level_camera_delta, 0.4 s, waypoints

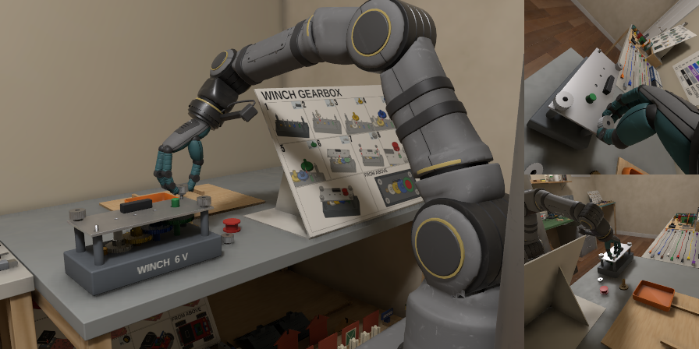R -137 182 780, 0 100 0, -87 0 -49, 15, tips 13 26 104, 20 54 105, 6 54 105. Base. Camera 290, 0 20 98, 100 1 0

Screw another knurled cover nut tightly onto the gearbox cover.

R499504499500500500485t501512496i499494498m500494498 B500500500
